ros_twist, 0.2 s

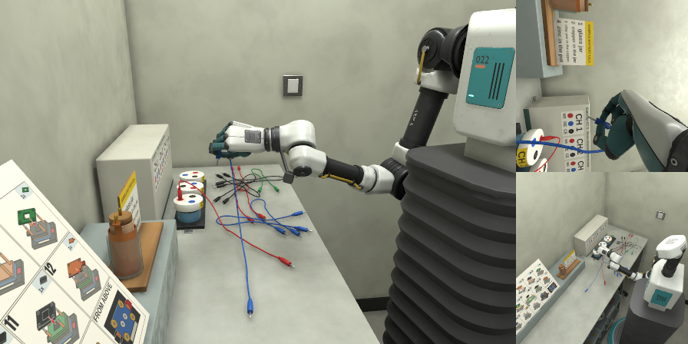R 536 -354 243, 54 -73 -43, 83 35 44, 1, tips 18 34 107, 19 54 108, 7 46 62, -10 44 56, -22 42 50. Base. Camera 715 561 512, -29 -90 -33, -95 31 0

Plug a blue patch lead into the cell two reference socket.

twist: {linear: {x: 0.067, y: -0.137, z: -0.087}, angular: {x: -0.49, y: 0.47, z: -0.34}}
gripper: {position: 0.000}
thumb: {thumb_x: 0.000, thumb_y: 0.000, thumb_z: 0.000}
index: {index_x: 0.000, index_y: 0.000, index_z: 0.000}
middle: {middle_x: 0.000, middle_y: 0.000, middle_z: 0.000}
ring: {ring_x: 0.000, ring_y: 0.000, ring_z: 0.000}
little: {little_x: 0.000, little_y: 0.000, little_z: 0.000}
cmd_vel: {linear: {x: 0.000, y: 0.000}, angular: {z: 0.00}}
